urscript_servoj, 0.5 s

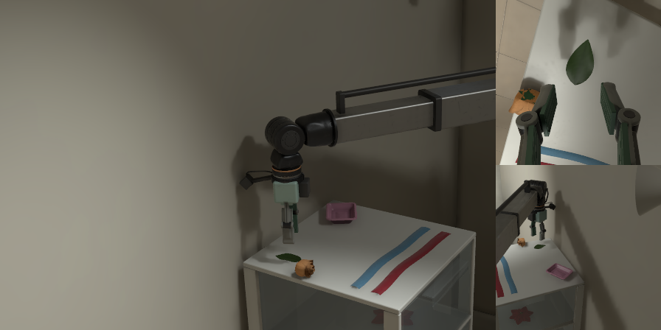R joints 35 90 215 215 0 -90 29, 776 -515 948, 0 1 -100, -90 -43 0, 45. Torso joints 687. Camera 2010 374 1708, -73 -59 -36, -60 79 -7
servoj([0.6189, 1.5692, 0.215, 0.215, 0.0044, -1.5723, 0.5112])
rq_move(136)
set_torso([0.687])

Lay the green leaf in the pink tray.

servoj([0.6239, 1.5111, 0.218, 0.218, -0.0016, -1.5071, 0.5046])
